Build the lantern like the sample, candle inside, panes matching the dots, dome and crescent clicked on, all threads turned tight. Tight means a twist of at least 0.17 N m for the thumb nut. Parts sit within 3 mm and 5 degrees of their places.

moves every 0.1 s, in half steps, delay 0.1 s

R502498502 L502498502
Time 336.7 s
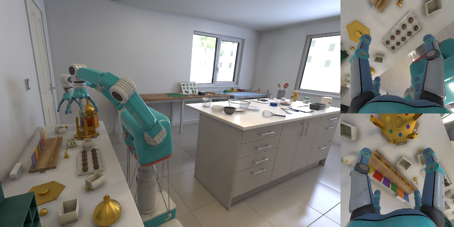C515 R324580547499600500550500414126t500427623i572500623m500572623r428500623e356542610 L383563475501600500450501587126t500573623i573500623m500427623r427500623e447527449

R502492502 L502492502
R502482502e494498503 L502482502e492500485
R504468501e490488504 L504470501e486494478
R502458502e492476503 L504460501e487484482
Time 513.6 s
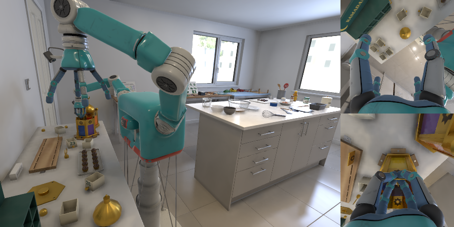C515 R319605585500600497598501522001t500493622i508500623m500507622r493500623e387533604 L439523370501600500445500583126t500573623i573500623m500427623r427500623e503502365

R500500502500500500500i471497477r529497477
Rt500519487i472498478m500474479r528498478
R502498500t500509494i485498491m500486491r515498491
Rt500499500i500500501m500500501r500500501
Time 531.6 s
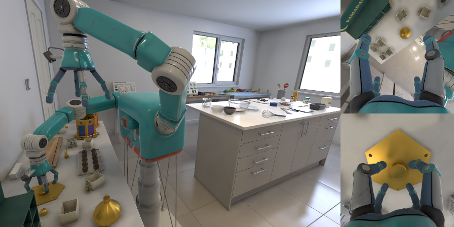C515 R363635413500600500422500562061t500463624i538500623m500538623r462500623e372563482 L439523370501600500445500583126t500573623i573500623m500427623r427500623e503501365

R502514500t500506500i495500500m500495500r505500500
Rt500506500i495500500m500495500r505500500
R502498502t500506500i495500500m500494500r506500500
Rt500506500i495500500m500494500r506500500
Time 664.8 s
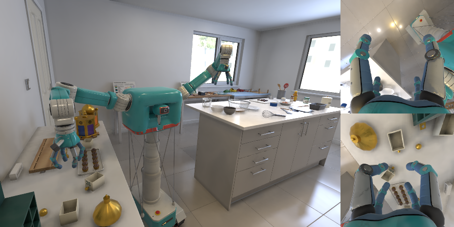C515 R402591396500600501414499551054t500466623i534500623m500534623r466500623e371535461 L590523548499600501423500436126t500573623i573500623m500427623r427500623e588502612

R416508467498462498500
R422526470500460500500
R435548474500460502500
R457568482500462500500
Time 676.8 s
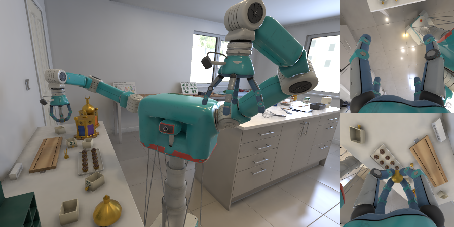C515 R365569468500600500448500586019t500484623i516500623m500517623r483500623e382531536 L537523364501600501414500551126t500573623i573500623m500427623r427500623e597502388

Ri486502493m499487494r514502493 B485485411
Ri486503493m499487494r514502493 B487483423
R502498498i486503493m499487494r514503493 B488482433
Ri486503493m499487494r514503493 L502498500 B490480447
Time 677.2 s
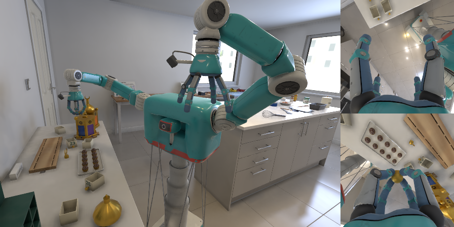C515 R368569497500600500464500593019t500484623i516500623m500517623r483500623e396531562 L520523365501600501424500565126t500573623i573500623m500427623r427500623e582502378

R499498496500498500500i486503493m499487494r514503493 B493479461
Ri486503493m499487494r514503493 B496478476
Ri486503493m499487494r514503493 L500500500
R502498498i486503493m499487494r514503493
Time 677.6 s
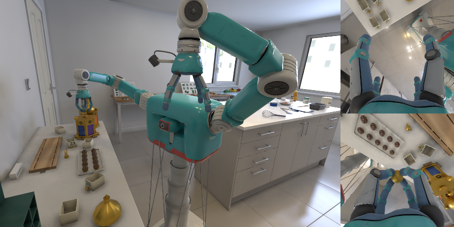C515 R369569508500600500470500595019t500484623i516500623m500517623r483500623e402531571 L511523365501600501429500571126t500573623i573500623m500427623r427500623e575502373

Ri486503493m499487494r514503493
R502496502i486503493m499487494r514503493
Ri486503493m499487494r514503493 L500496500
Ri486503493m499487494r514503493
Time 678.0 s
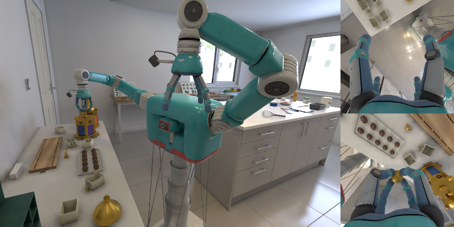C515 R369569508500600500470500595019t500484623i516500623m500517623r483500623e402531570 L511523365501600501429500570126t500573623i573500623m500427623r427500623e575502373

Ri486503493m499487494r514503493
Ri486503493m499487494r514503493
Ri486503493m499487494r514503493
Ri486503493m499487494r514503493 B500500500
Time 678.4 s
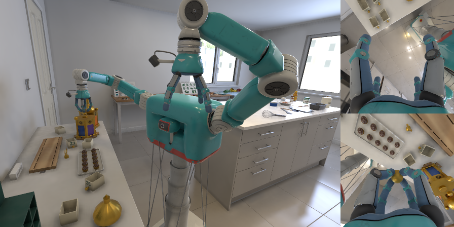C515 R369569507500600500470500595019t500484623i516500623m500517623r483500623e402531570 L512523365501600501429500570126t500573623i573500623m500427623r427500623e575502374

R500500510500498500500i486503493m499487494r514503493
R493506519500494500500i486503493m499487494r514503493
R492510552500490500500i486503493m499487494r514503493 L501496504
R491514574500486500500i486503493m499487494r514503493 L501494508
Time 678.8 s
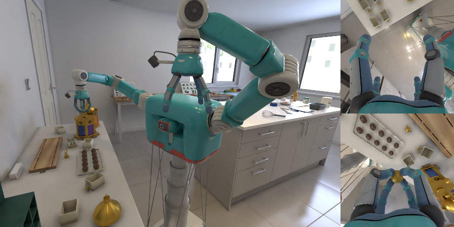C515 R367570511500600500465500594019t500484623i516500623m500517623r483500623e404531573 L512523365501600501428500570126t500573623i573500623m500427623r427500623e576502374

R485520583500478500500i486503493m499487494r514503493
R477524589500472500500i486503493m499487494r514503493
R476526593500468500500i486503493m499487494r514503493
R477526597500468500500i486503493m499487494r514503493 L505496503
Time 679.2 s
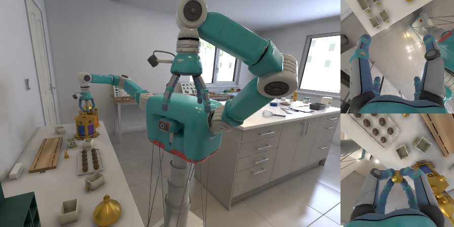C515 R363576531501600500448500585019t500484623i516500623m500517623r483500623e414530583 L511523365501600501429500570126t500573623i573500623m500427623r427500623e575502374

R477526597500468500500i486503493m499487494r514503493 L507496503
R476526591500468500500t500508496i486503493m499487494r514503493 L506498499
R476526593500468500500i486503493m499487494r514503493
R477526597500468500500i486503493m499487494r514503493
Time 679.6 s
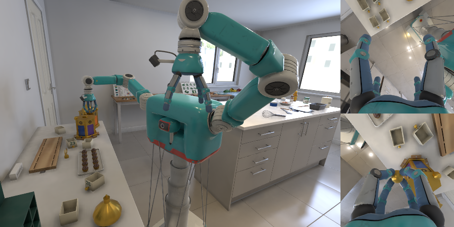C515 R357583552501600500429501571019t500484623i516500623m500517623r483500623e421528588 L512523365501600501429500570126t500573623i573500623m500427623r427500623e576502374

R477526597500468502500i486503493m499487494r514503493e516506514
R478526594500468502500i486503493m499487494r514503493 L500498502
R480524582500472500500i486503493m499487494r514503493
R484524569500478500500i486503493m499487494r514503493
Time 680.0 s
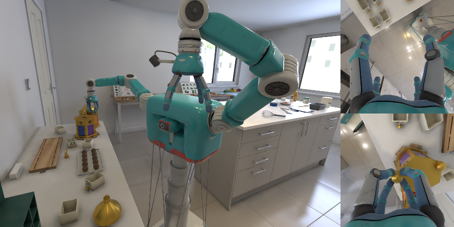C515 R352589573500600500415500553019t500484623i516500623m500517623r483500623e423529590 L512523365501600501429500570126t500573623i573500623m500427623r427500623e575502374

R489520546500486500500i486503493m499487494r514503493
R494514525500492500500i486503493m499487494r514503493
R498508510i486503493m499487494r514503493
R501502506i486503493m499487494r514503493
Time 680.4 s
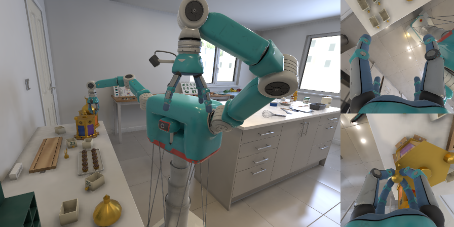C515 R350593579500600499411500546019t500484623i516500623m500517623r483500623e422530589 L512523365501600501429500570126t500573623i573500623m500427623r427500623e575502374

R501500504i486503493m499487494r514503493
R500498502i487503493m499487494r514503493
R500498500500498500500i487503493m499487494r514503493
Ri486503493m499487494r514503493
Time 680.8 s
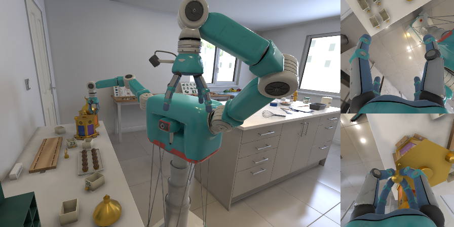C515 R350593580500600500411500546019t500484623i516500623m500517623r483500623e422530589 L512523365501600501429500570126t500573623i573500623m500427623r427500623e575502374

Ri486503493m499487494r514503493
Ri486503493m499487494r514503493
Ri486503493m499487494r514503493
Ri486503493m499487494r514503493
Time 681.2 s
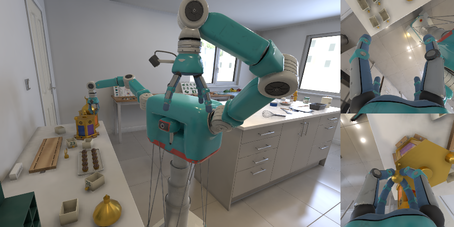C515 R350593580500600500411500546019t500484623i516500623m500517623r483500623e422530589 L512523365501600501429500570126t500573623i573500623m500427623r427500623e575502374

Ri486503493m499487494r514503493
Ri486503493m499487494r514503493
Ri486503493m499487494r514503493
R502498498i486503493m499487494r514503493
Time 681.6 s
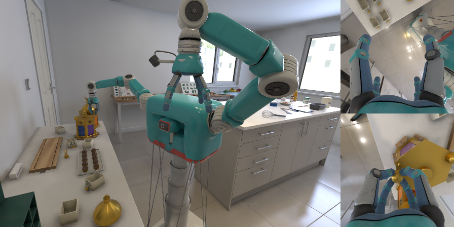C515 R350593580500600500411500546019t500484623i516500623m500517623r483500623e422530589 L512523365501600501429500570126t500573623i573500623m500427623r427500623e575502374

R501502494i486503493m499487494r514503493
R501502492i486503493m499487494r514503493
R501504492i486503493m499487494r514503493
R499504492i486503493m499487494r514503493
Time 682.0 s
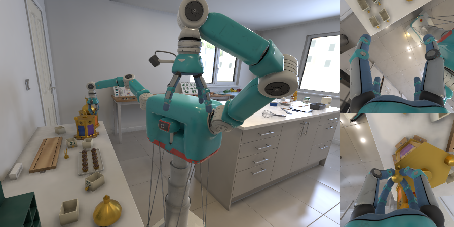C515 R350594578500600500411500546019t500484623i516500623m500517623r483500623e421530589 L512523365501600501429500570126t500573623i573500623m500427623r427500623e575502374

R501504494i486503493m499487494r514503493
R501504494i486503493m499487494r514503493
R501504494i486503493m499487494r514503493
R501504494i486503493m499487494r514503493
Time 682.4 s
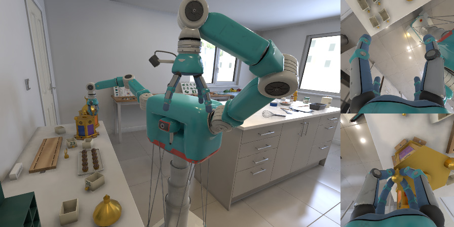C515 R350596576500600500411500546019t500484623i516500623m500517623r483500623e421530589 L512523365501600501429500570126t500573623i573500623m500427623r427500623e575502374

R499504496i486503493m499487494r514503493
R500506498i487504493m499487494r514503493
R500506500i487504493m499487494r514503493
R502504500i486504493m499487494r514503493
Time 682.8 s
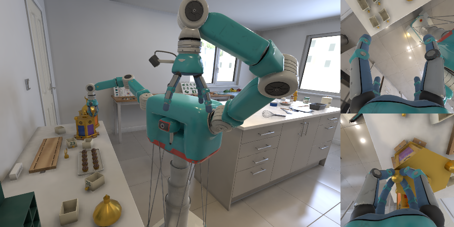C515 R350598576500600500411500546019t500484623i516500623m500517623r483500623e420530589 L512523365501600501429500570126t500573623i573500623m500427623r427500623e575502374

R502504500i486504494m499487495r514503493
R500504502i487504494m499487495r514504493
R500506500i486504494m499487494r514504493
R500506500i486504493m499486493r514504493
